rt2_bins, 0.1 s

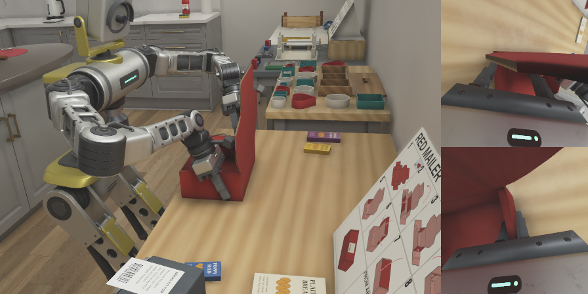R 421 -155 22, 40 2 -91, 5 -100 0, 9. L 418 84 86, 29 -53 -80, -14 -85 51, 72. Base. Camera 677 -1076 570, -25 88 -40, 97 25 -5

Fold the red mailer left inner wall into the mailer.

0 128 128 128 128 128 128 237 127 124 120 154 124 138 103 128 128 128
